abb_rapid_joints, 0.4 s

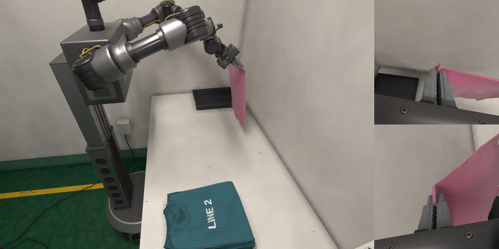R joints 111 -1 -112 81 -60 -28 85, 717 8 485, 80 6 -59, -60 9 -80, 3. L joints 107 38 -106 99 -53 -33 -41, 722 262 485, 80 -1 -60, -6 -100 -6, 4. Torso joints 927. Base. Camera 331 -945 875, 8 79 -61, 99 -12 -3
T_ROB_R: MoveAbsJ [110.7,-1.2,-112.0,80.5,-60.0,-28.4,84.8], vmax, fine, tool0;
T_ROB_R: g_MoveTo 3.2;
T_ROB_L: MoveAbsJ [107.3,38.0,-106.3,98.8,-52.9,-32.8,-41.4], vmax, fine, tool0;
T_ROB_L: g_MoveTo 3.6;
Set_torso [927.0];
Set_base [0.0,0.0,0.0];

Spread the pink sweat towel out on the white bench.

T_ROB_R: MoveAbsJ [108.0,-0.9,-111.8,90.9,-65.1,-31.9,95.1], vmax, fine, tool0;
T_ROB_R: g_MoveTo 1.0;
T_ROB_L: MoveAbsJ [104.9,40.8,-107.8,109.0,-56.5,-36.7,-34.5], vmax, fine, tool0;
T_ROB_L: g_MoveTo 0.0;
Set_torso [925.8];
